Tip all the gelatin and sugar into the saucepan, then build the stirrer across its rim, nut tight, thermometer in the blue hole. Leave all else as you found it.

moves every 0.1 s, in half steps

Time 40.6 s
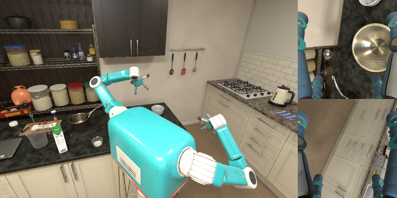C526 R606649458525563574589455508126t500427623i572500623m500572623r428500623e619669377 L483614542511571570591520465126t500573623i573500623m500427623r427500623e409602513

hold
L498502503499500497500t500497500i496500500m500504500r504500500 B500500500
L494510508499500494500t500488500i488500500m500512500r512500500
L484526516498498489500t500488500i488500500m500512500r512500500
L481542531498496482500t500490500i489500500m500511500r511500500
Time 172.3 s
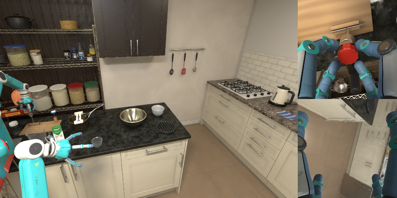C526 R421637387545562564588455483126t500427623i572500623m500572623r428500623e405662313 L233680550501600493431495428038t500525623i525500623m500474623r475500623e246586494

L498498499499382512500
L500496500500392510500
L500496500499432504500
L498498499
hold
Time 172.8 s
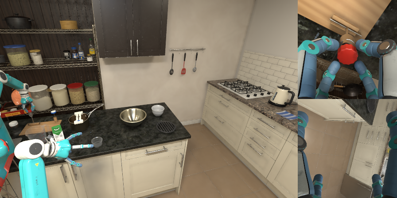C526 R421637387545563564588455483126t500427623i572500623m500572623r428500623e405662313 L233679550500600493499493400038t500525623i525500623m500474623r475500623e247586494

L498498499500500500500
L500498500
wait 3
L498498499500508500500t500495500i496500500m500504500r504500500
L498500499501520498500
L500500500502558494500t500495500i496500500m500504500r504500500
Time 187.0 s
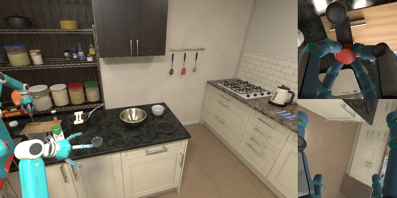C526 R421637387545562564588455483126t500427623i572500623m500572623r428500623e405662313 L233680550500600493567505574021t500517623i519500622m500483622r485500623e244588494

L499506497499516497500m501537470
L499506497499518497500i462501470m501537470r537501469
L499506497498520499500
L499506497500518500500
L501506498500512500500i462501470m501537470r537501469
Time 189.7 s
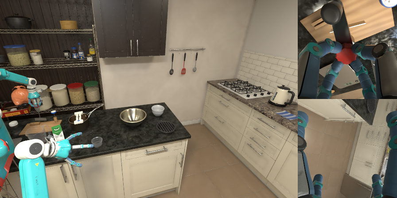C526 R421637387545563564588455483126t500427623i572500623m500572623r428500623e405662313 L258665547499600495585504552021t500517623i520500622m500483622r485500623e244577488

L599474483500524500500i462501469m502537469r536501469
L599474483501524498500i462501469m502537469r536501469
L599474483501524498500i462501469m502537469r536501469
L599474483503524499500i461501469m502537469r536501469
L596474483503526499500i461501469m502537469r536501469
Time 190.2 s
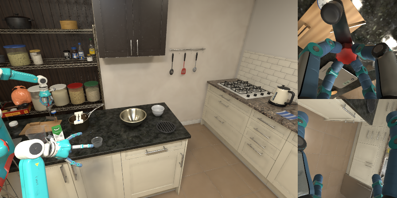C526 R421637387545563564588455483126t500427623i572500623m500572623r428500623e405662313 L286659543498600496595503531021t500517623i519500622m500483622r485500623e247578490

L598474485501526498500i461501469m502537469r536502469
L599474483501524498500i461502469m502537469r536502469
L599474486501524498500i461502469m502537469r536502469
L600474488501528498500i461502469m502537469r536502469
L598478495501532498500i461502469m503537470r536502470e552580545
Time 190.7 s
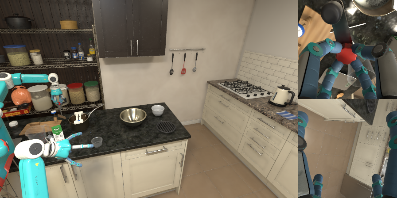C526 R421637387545563564588455483126t500427623i572500623m500572623r428500623e405662313 L314654539498600497600502506021t500517623i519500622m500483622r485500623e253593500

L600480503504538498500i461502469m503537470r536502470
L601482508504546498500t501471480i461502469m503537470r536502470
L600484513504550498500t501471480i461502469m503537470r536502470
L599486515504552498500t501471479i461502469m503537469r536502470
L598486516502552497500t501471479i461502469m503537469r536502470
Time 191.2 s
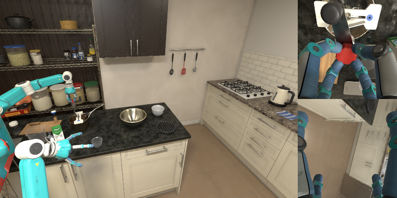C526 R421637387545563564588455483126t500427623i572500623m500572623r428500623e405662313 L340651542498600499594502466021t500517623i519500622m500483622r485500623e278610509

L585488514501544498500t501471479i461502469m503537469r536502470
L570488511503536499500t501471480i461502469m503537470r536502470
L546490507503526499500t501471480i461502469m503537470r536502471
L522492503501514498500t501471479i461502468m503536469r536502470
L507494500501506498500t501471479i461502468m503536469r536502470
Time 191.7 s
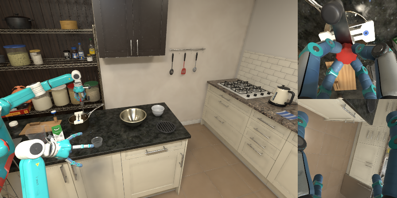C526 R421637387545563564588455483126t500427623i572500623m500572623r428500623e405662313 L357649545499600500580501439021t500517623i519500622m500483622r485500623e297612508

Li461502469m503536470r536502471
Lt501471479i461502468m503536470r536502470
Lt501471479i461502468m503536470r536502470
Lt501471479i461502468m503536470r536502470
L494496498t501471479i461502468m503536470r536502470
L489498498t501471479i461502468m503536470r536502470
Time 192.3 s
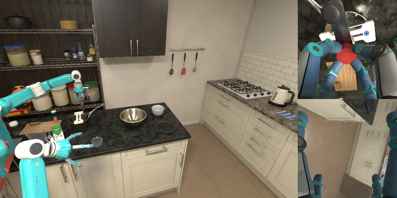C526 R421637387545563564588455483126t500427623i572500623m500572623r428500623e405662313 L356650545499600501579501439021t500517623i519500622m500483622r485500623e297612508

L481498496501500498500t501471479i461502468m503536470r536502470
L472500495499500497500t501471479i461502468m503536470r536502471
L465504495t501471479i461502468m503536470r536502471
L460504495499500497500t501471479i461502468m503536470r535502471
L460504495t501471479i461502468m503536470r535502471
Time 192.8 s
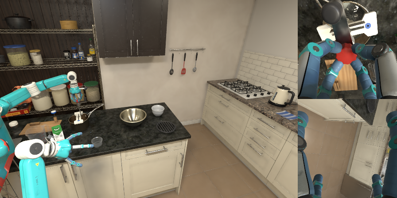C526 R421637387545563564588455483126t500427623i572500623m500572623r428500623e405662313 L348652545500600501579500439021t500517623i519500622m500483622r485500623e287612509

L465502495t501471479i461502468m503536470r535502471
L475500497498500499500t501471479i461502468m503536470r535502471
L485498497t501471479i461502468m503536470r535502471
Lt501471479i461502468m503536470r535502471
L497496498t501471479i461502468m503536470r535502471
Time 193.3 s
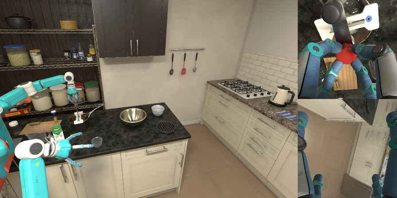C526 R421637387545563564588455483126t500427623i572500623m500572623r428500623e405662313 L344653544501600500579499439021t500517623i519500622m500483622r485500623e281612509

Lt501471479i461502468m503536470r535502471
Lt501471479i461502468m503536470r535502471
Lt501471479i461502467m503536470r535502471
L498494499501502498500t501471479i461502467m503536470r535502471
L500494500t501471479i461502467m503536470r535502471
L498498499i461502468m503536471r535502472
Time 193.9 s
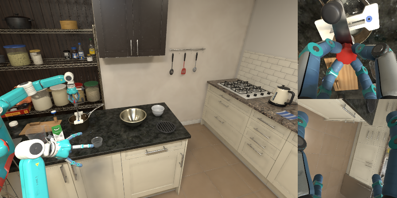C526 R421637387545563564588455483126t500427623i572500623m500572623r428500623e405662313 L343653544501600500579499439021t500517623i519500622m500483622r485500623e280612509

L498502499500502500500i461502468m503536471r535502472
L498504499i461502468m503536471r535502472
L498506499t501471479i461502467m503536470r535502471
L498506499t501471479i461502467m503536470r535502471
L497506498t501471480i461502468m503536471r535502472
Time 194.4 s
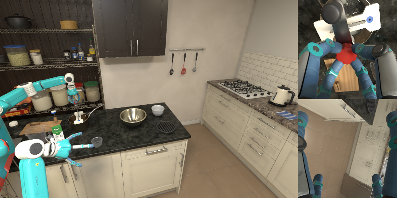C526 R421637387545563564588455483126t500427623i572500623m500572623r428500623e405662313 L344655544501600500578499438021t500517623i519500622m500483622r485500623e280613509

L497506498t501471480i461502468m503536471r535502472
L498504499t501471480i461502468m503536471r535502472
L498502499t501471479i461502467m503536471r535502472
L498500499t501471479i460502467m503536471r535502472
L498498499t501471479i460502467m503536471r535502472
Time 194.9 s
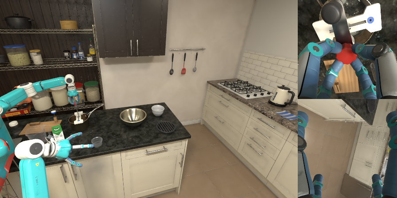C526 R421637387545563564588455483126t500427623i572500623m500572623r428500623e405662313 L343657544501600500578499438021t500517623i519500622m500483622r485500623e280613509

Lt501471479i461502468m504536471r535502472
Lt501471479i461502468m504536471r535502472
Lt501471479i461502467m504536471r535502472
Lt501471479i460502467m504536471r535502472
L499498497t501471479i460502467m504536471r535502472
L499504497t501471479i461502468m504536471r535503472
L499518497t501471479i461502468m504536471r535503472
L498532499t501471479i461502467m504536471r535503472
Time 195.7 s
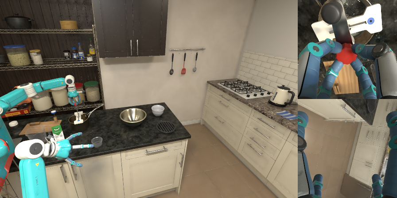C526 R421637387545563564588455483126t500427623i572500623m500572623r428500623e405662313 L344660544501600500578499438021t500517623i519500622m500483622r485500623e280615509

L498542499t501471479i460502467m504536471r535503472
L498546496t501471479i460502467m504536471r535503472
L499546497t501471479i461502467m504536471r535503472
L499540497t501471479i461502468m504536471r535503472
L499528497t501471479i461502467m504536471r535503472
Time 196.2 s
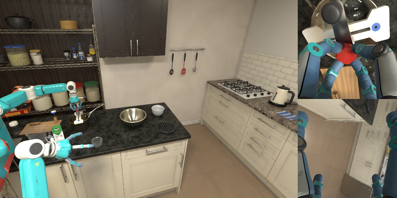C526 R421637387545563564588455483126t500427623i572500623m500572623r428500623e405662313 L344673544501600500578499438021t500517623i519500622m500483622r485500623e279620509

L498514499t501471479i460502467m504536471r535503472
L498502499t501471479i460502467m504536471r535503472
Lt501471479i461502467m504536471r535503472
Lt501471479i461502468m504536471r534503473
Lt501471479i461502467m504536471r534503472
Lt501471479i460502467m504535471r534503473
L498496499t501471479i460502467m504535471r534503473
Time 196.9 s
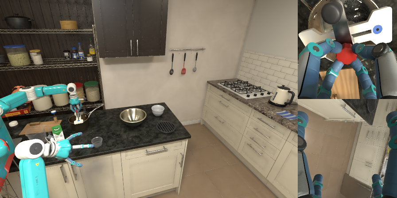C526 R421637387545563564588455483126t500427623i572500623m500572623r428500623e405662313 L344676544501600500578499438021t500517623i519500622m500483622r485500623e279621509

L498498499t501471479i461502467m504535471r534503473
L497502501t501471479i461502467m504536471r534503473
L497506501t501471479i460503467m504535471r534503473
L498506499t501471479i460503467m504535471r534503473
L498506499t501471479i461503467m504535471r534503473
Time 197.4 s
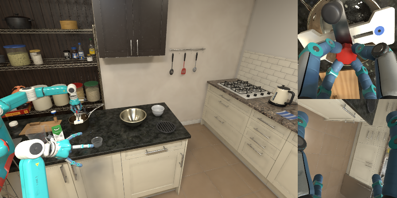C526 R421637387545563564588455483126t500427623i572500623m500572623r428500623e405662313 L344678544501600500578499438021t500517623i519500622m500483622r485500623e279622509

L497506501498498499500t501471479i461503467m504535471r534503473
L498508499t501471479i461503467m504535471r534503473
L498506499t501471479i460503467m504535471r534503473
L498506499t501471479i461503467m504535471r534503473
L497504501t501471479i461503467m504535471r534503473
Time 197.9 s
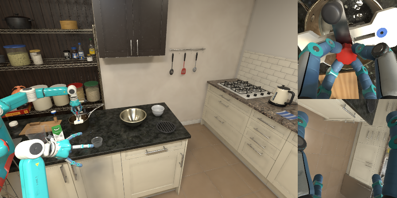C526 R421637387545563564588455483126t500427623i572500623m500572623r428500623e405662313 L343681544501600500579499439021t500517623i519500622m500483622r485500623e279623509

L497502501t501471479i461503467m504535471r534503473
L498496499t501471479i461503468m504535472r534503473
Lt501471479i461503469m504535472r534503473
Lt501471479i461503469m504535472r534503473
Lt501471479i461503468m504535472r534503473
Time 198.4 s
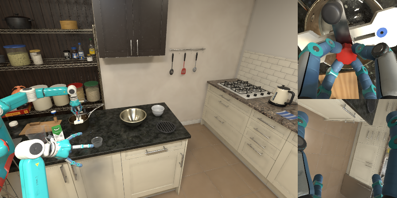C526 R421637387545563564588455483126t500427623i572500623m500572623r428500623e405662313 L343681544501600500579499439021t500517623i519500622m500483622r485500623e279623509

Lt501471479i461503468m504535472r534503473
Lt501471479i461503468m504535472r534503473
Lt501471479i461503468m504535472r534503473
Lt501484491i477502487m502520488r520502489
Lt500501500i499500500m500501500r501500500
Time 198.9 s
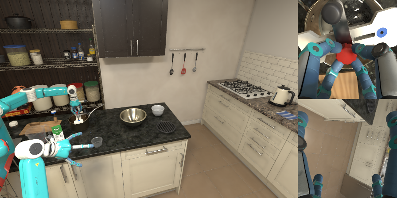C526 R421637387545563564588455483126t500427623i572500623m500572623r428500623e405662313 L343681544501600500579499439022t500518623i520500622m500482622r485500623e279623509

Lt500502500i501500500m500499500r499500500
L498498499t500502500i502500500m500498500r498500500
L498496499t500503499i503500499m500497499r497500499
L498494499t500507500i507500500m500492500r489500500
L498484499t500515500i517500500m500483501r481500500
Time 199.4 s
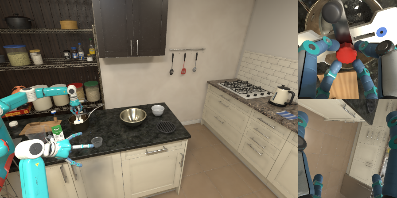C526 R421637387545563564588455483126t500427623i572500623m500572623r428500623e405662313 L343680544501600500579499439035t500525623i526500623m500477622r478500623e279623509

L498472499t500515500i514500500m500484501r482500500
L494464501500496500500i509500500
L486458503499490502500
L468460507497476505500
L448470513492456509500
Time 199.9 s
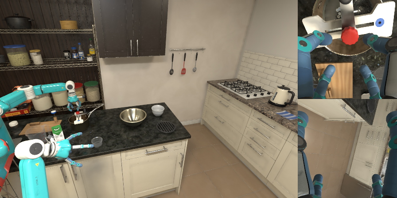C526 R421637387545563564588455483126t500427623i572500623m500572623r428500623e405662313 L339671545499600498587500450062t500538623i537500623m500463623r462500623e277618509

L426482520488436511500
L408492524487420513500
L399498528487414513500
L396500528490412510500
L395506525496412509500
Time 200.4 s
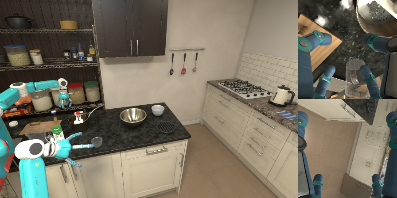C526 R421637387545563564588455483126t500427623i572500623m500572623r428500623e405662313 L312670552496599484596508526062t500538623i537500623m500463623r462500623e267613508

L397510524505412506500
L399516523511412505500
L400518522515414506500
L409518520517420504500
L424514516515434503500
